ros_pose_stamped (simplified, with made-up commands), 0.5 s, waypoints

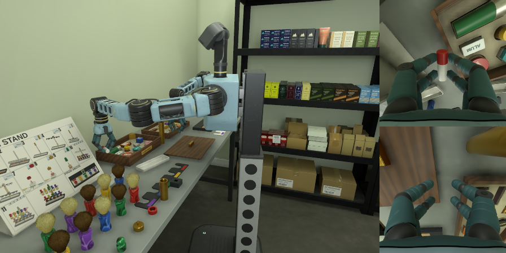R 320 -220 72, 0 0 -100, 97 -25 0, 30, tips 18 -23 131, 19 23 131, -19 23 131, -19 -23 131. L 595 166 89, 0 0 -100, -64 -77 0, 14, tips 19 14 131, 19 -16 131, -19 -16 131, -19 15 131. Base. Camera -14 1208 553, 17 -94 -30, -98 -17 -1
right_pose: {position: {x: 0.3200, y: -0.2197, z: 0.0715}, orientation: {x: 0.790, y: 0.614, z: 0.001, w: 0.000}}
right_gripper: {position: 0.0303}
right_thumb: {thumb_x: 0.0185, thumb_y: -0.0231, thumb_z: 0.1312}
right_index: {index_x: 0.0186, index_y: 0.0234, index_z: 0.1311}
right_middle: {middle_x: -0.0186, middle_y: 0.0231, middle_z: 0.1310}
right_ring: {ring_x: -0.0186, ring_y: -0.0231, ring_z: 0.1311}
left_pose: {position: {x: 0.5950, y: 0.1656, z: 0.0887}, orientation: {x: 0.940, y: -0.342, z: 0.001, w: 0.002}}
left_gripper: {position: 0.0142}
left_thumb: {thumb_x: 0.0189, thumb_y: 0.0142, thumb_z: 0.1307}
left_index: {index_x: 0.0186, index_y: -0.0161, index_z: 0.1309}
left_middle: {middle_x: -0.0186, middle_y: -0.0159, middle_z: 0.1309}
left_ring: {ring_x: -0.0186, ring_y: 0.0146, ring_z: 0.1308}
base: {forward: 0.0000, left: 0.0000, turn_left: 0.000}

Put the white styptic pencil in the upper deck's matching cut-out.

right_pose: {position: {x: 0.3200, y: -0.2201, z: 0.0714}, orientation: {x: 0.790, y: 0.614, z: 0.002, w: 0.000}}
right_gripper: {position: 0.0304}
right_thumb: {thumb_x: 0.0184, thumb_y: -0.0230, thumb_z: 0.1311}
right_index: {index_x: 0.0186, index_y: 0.0235, index_z: 0.1310}
right_middle: {middle_x: -0.0186, middle_y: 0.0232, middle_z: 0.1310}
right_ring: {ring_x: -0.0186, ring_y: -0.0232, ring_z: 0.1311}
left_pose: {position: {x: 0.5589, y: 0.1261, z: 0.0955}, orientation: {x: 0.922, y: -0.388, z: 0.000, w: 0.002}}
left_gripper: {position: 0.0000}
left_thumb: {thumb_x: 0.0189, thumb_y: 0.0044, thumb_z: 0.1267}
left_index: {index_x: 0.0186, index_y: 0.0005, index_z: 0.1237}
left_middle: {middle_x: -0.0186, middle_y: 0.0000, middle_z: 0.1244}
left_ring: {ring_x: -0.0186, ring_y: -0.0007, ring_z: 0.1240}
base: {forward: 0.0000, left: -0.0002, turn_left: 0.000}
